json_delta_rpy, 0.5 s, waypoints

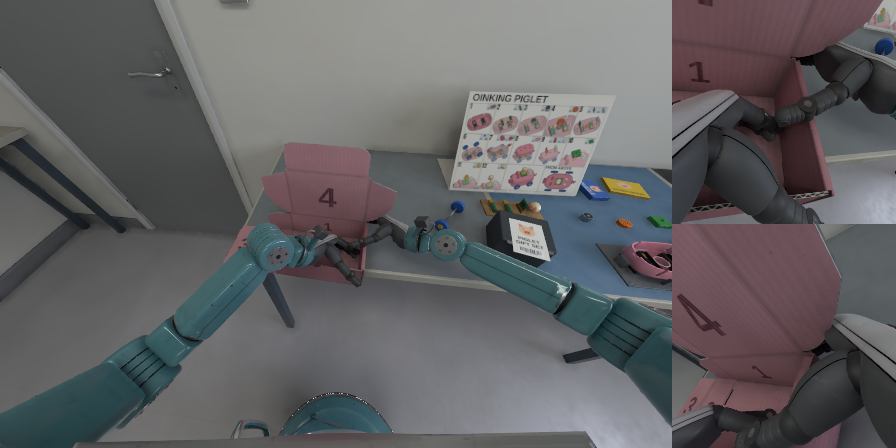R 530 -53 824, -11 96 -27, 97 4 -24, 80, tips 21 0 125, 21 93 126, 4 95 125. L 448 -52 805, -31 -76 -56, -91 8 40, 96, tips 15 12 123, 21 -104 125, 5 -105 126. Base. Camera 175 -1 1284, 65 -1 -76, -2 -100 0

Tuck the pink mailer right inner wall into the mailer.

{"right": {"position": {"x": 5.5, "y": -15.1, "z": 6.2}, "rotation": {"roll": 2.1, "pitch": 10.9, "yaw": -6.1}, "grip": 0.88, "thumb": {"thumb_x": -5.7, "thumb_y": -2.2, "thumb_z": -1.0}, "index": {"index_x": 0.0, "index_y": 4.0, "index_z": -1.0}, "middle": {"middle_x": 0.0, "middle_y": 1.8, "middle_z": 0.0}}, "left": {"position": {"x": -1.0, "y": 0.3, "z": -6.9}, "rotation": {"roll": 0.6, "pitch": 1.4, "yaw": 0.0}, "thumb": {"thumb_x": 0.1, "thumb_y": 0.1, "thumb_z": 0.0}, "index": {"index_x": 1.0, "index_y": -4.0, "index_z": -1.0}, "middle": {"middle_x": -7.2, "middle_y": -11.1, "middle_z": -2.1}}, "base": {"forward": 0.0, "left": -0.1, "turn_left": 0.0}}
